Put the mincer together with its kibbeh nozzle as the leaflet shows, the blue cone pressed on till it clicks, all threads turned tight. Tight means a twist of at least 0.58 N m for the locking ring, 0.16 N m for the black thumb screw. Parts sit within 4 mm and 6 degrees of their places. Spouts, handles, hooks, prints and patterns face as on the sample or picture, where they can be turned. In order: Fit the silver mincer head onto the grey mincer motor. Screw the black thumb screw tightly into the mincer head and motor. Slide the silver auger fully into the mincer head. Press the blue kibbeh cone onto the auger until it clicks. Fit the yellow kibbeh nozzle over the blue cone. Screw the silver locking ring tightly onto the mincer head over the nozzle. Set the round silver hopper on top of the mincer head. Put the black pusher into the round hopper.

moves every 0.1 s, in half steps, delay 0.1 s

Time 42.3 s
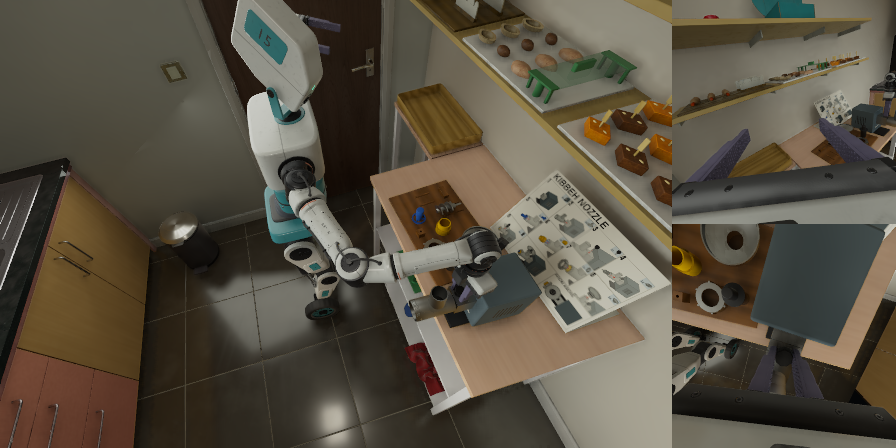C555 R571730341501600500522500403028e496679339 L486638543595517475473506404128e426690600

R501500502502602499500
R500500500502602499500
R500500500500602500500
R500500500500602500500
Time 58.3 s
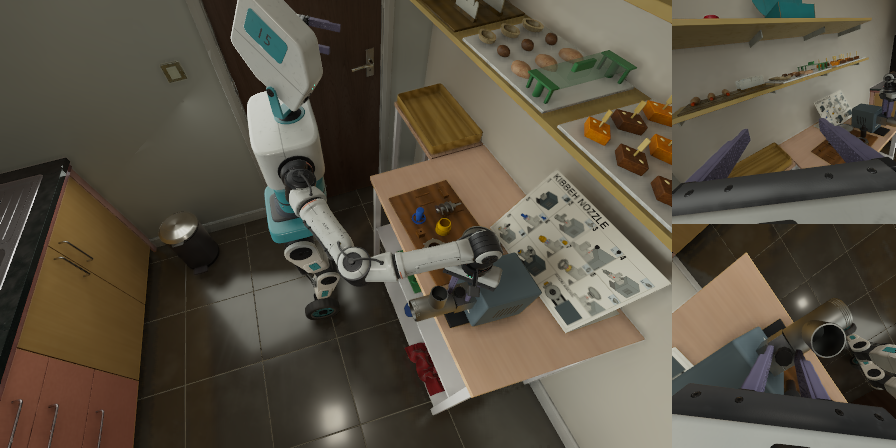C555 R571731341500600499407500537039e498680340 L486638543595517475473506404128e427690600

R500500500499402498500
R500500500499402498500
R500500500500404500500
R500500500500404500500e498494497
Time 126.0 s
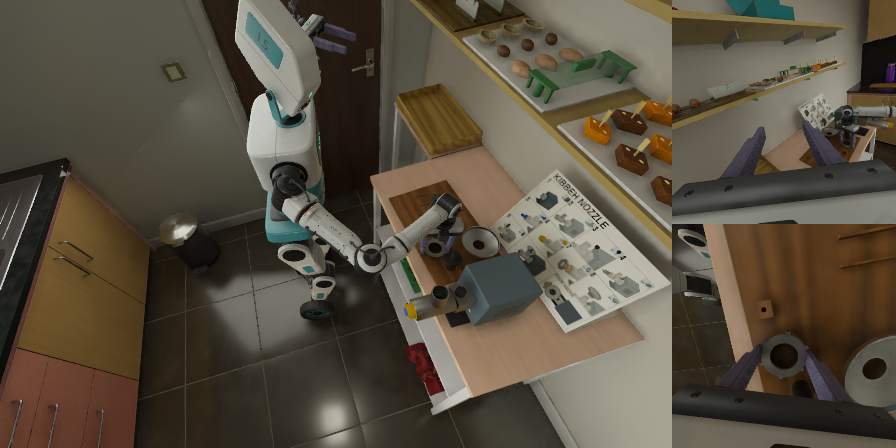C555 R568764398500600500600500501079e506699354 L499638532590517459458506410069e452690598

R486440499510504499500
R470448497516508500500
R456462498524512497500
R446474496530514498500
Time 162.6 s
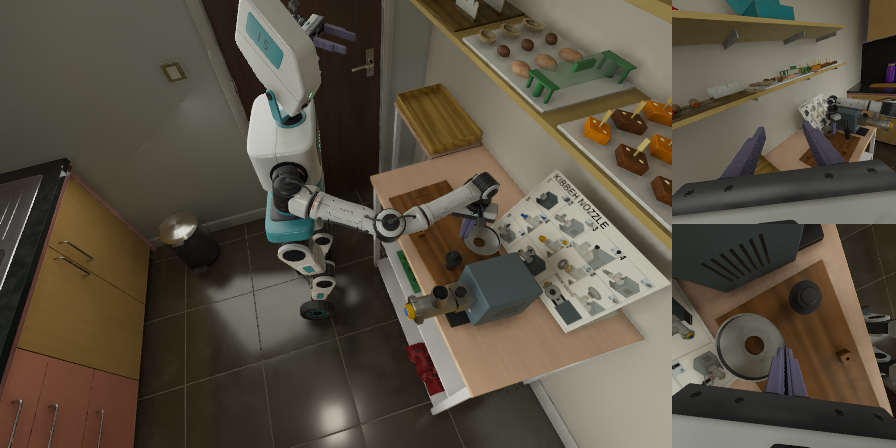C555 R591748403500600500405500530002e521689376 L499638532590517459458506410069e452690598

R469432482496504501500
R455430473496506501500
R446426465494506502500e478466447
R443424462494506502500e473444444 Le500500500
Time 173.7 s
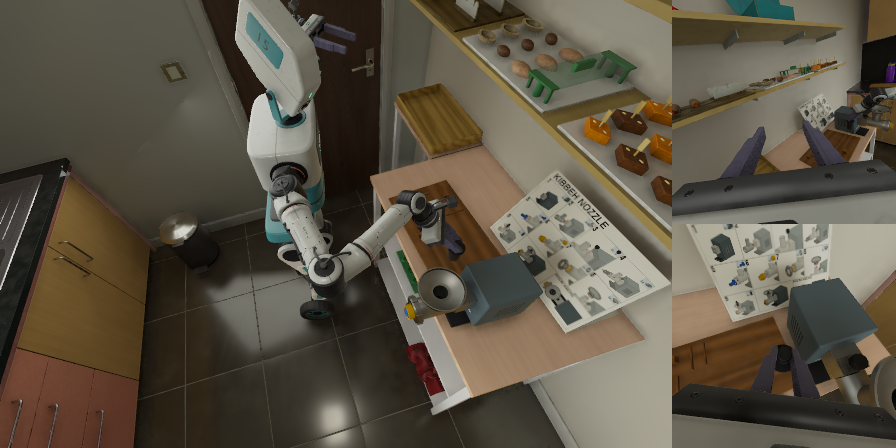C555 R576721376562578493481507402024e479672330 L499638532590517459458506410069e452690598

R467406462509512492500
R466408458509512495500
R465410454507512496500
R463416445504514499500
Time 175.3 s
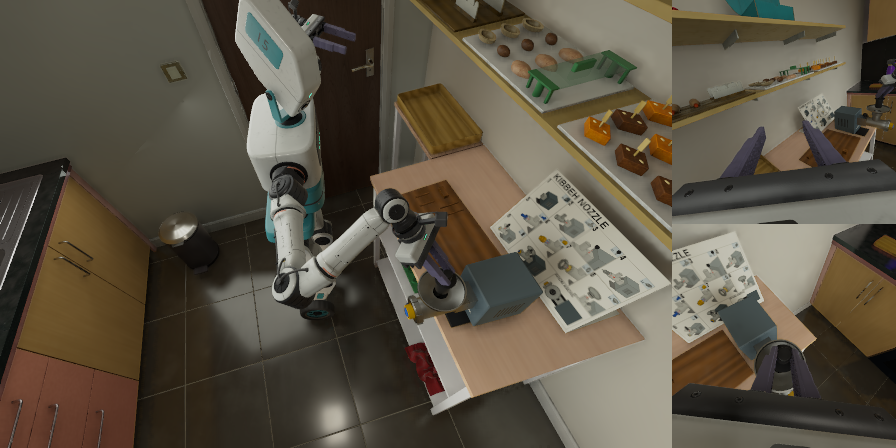C555 R555690336554580473452503413024e460674325 L499638532590517459458506410069e452690598

hold
hold
R500514500501500502500
R500530500503500503500
R500538500
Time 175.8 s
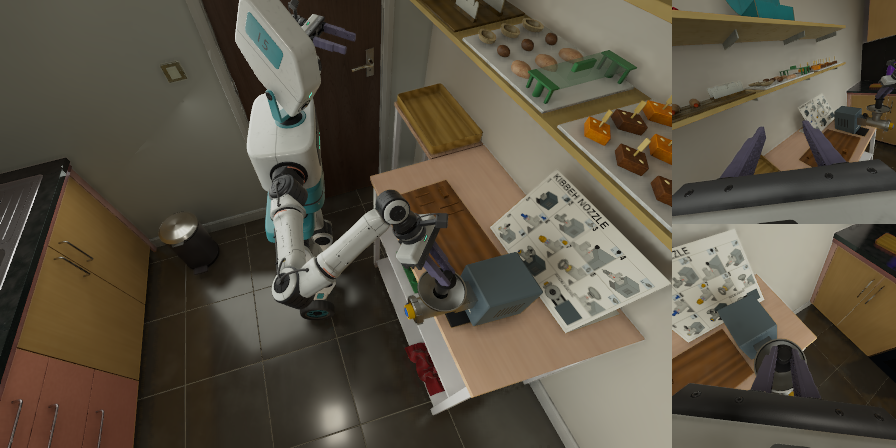C555 R555693336553581474452503413024e460674325 L499638532590517459458506410069e452690598

R500538500503500500500
R501538502503500500500
R501538502
R501538502
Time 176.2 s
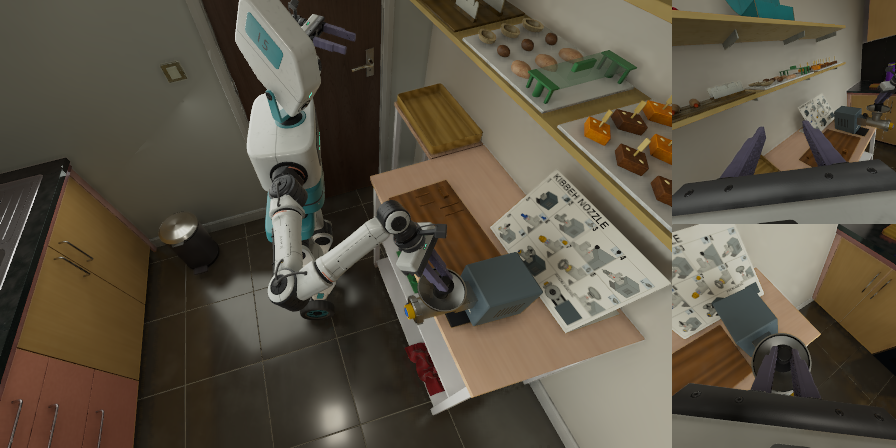C555 R555701336553581475452505413024e457676324 L499638532590517459458506410069e452690598

R501538502
R500536500
R500534500
R501526502
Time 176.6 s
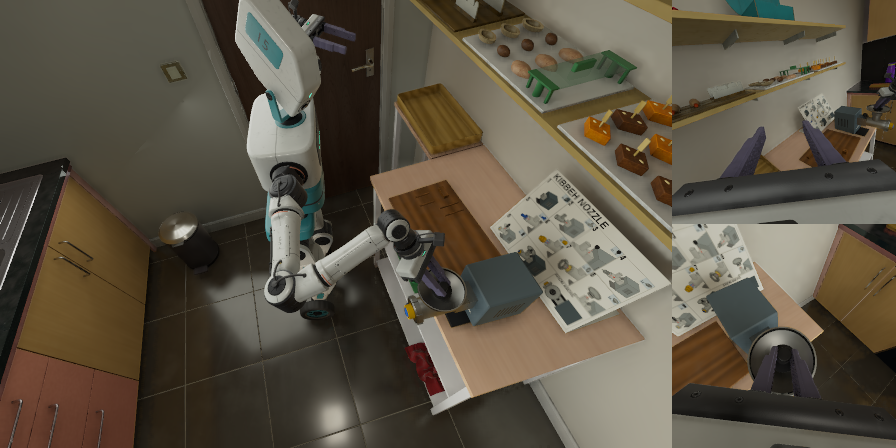C555 R556710336552581475451505413024e455677324 L499638532590517459458506410069e452690598

R500520500
R500510500
hold
hold
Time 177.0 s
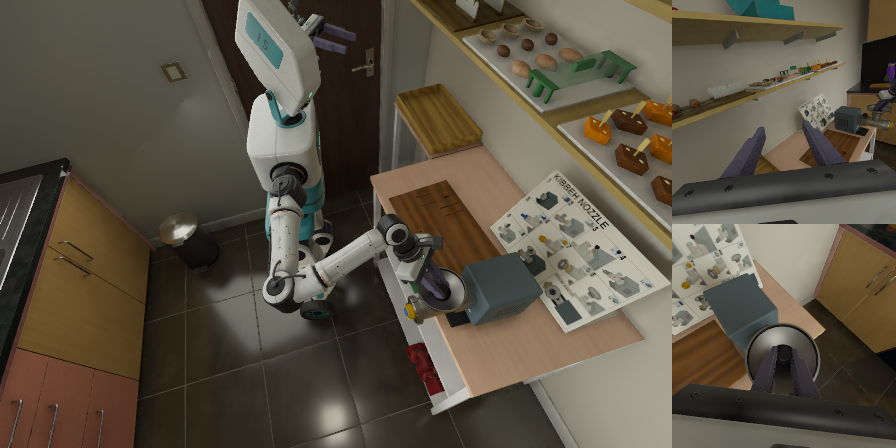C555 R556713336553581475452505413024e454678324 L499638532590517459458506410069e452690598

R500502500501500502517
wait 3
R500502500
hold
hold
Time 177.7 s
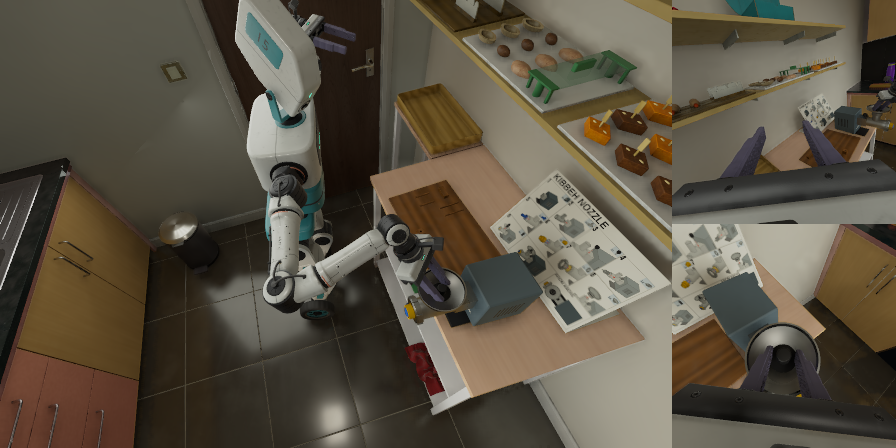C555 R556713336552582475452505413041e454678324 L499638532590517459458506410069e452690598

hold
R491484505
R479468510
R468450515
R460438519
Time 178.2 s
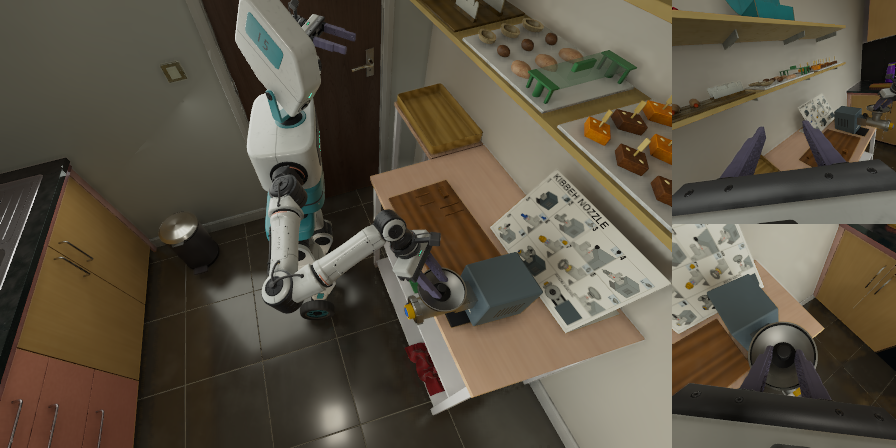C555 R553709337552581475452505413041e453678324 L499638532590517459458506410069e452690598

R459434520
R460440519
R471454515
R481472509
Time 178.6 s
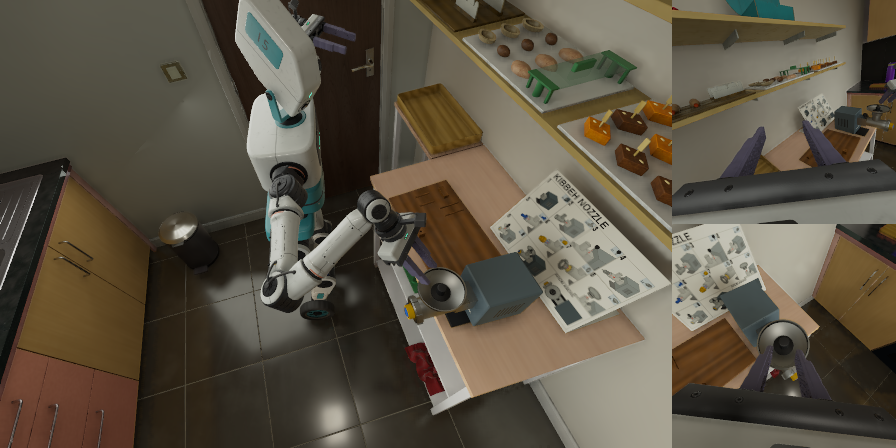C555 R544695342553581475452505413041e453677324 L499638532590517459458506410069e452690598

R490486504
R497494503
hold
R500498500
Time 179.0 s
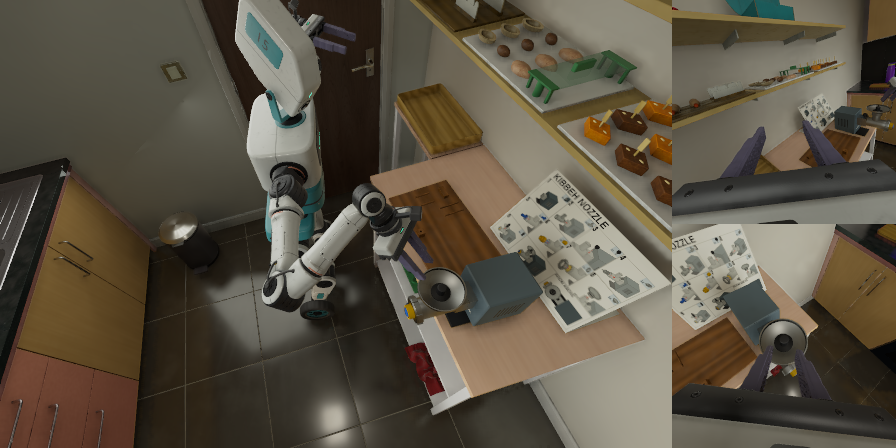C555 R542692343552582475452505413041e454677324 L499638532590517459458506410069e452690598

hold
hold
hold
hold
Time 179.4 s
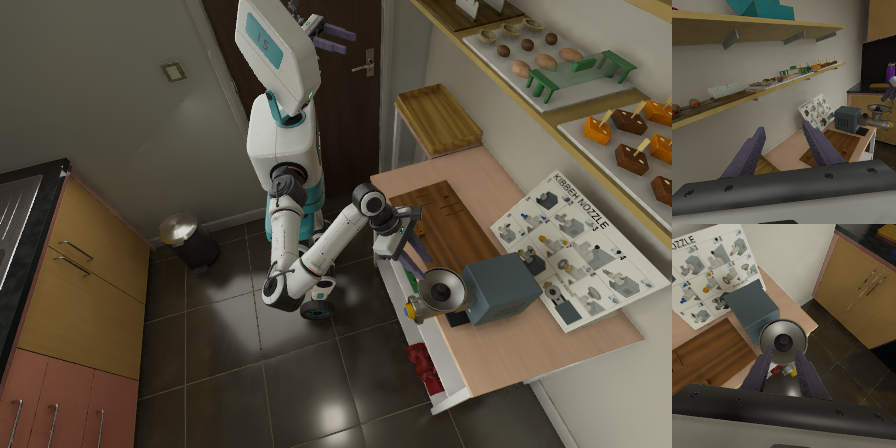C555 R542692343552582475452505413041e454677324 L499638532590517459458506410069e452690598

hold
hold
hold
hold
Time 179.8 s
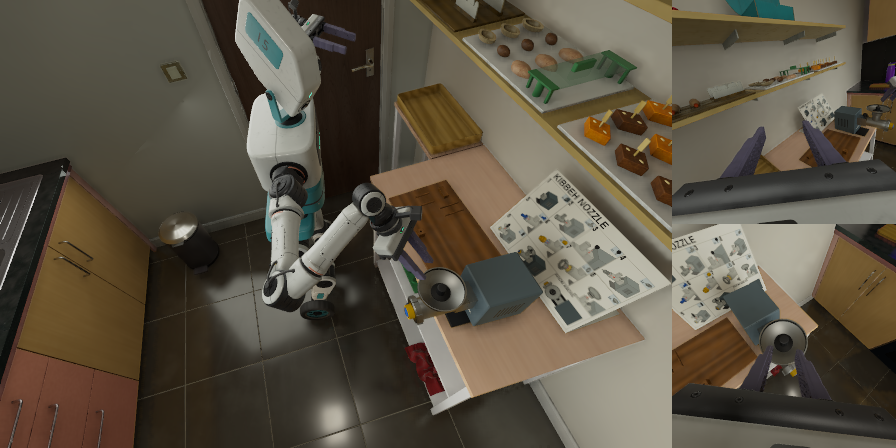C555 R542692343552582475452505413041e454677324 L499638532590517459458506410069e452690598

hold
hold
hold
hold
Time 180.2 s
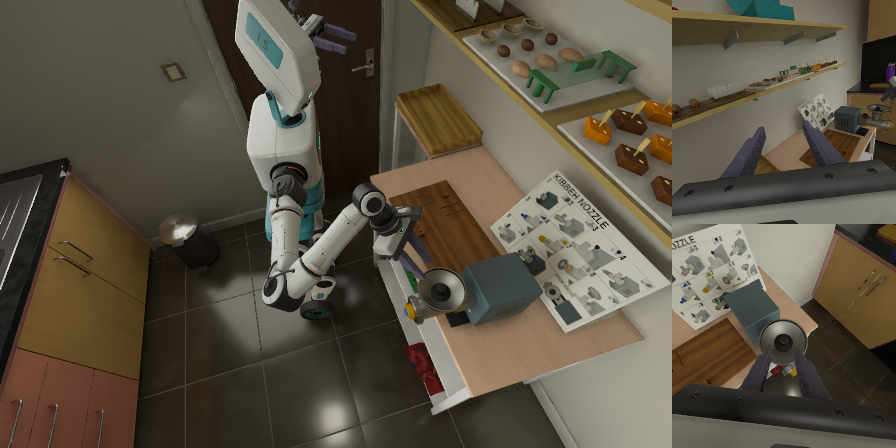C555 R542692343552582475452505413041e454677324 L499638532590517459458506410069e452690598

done
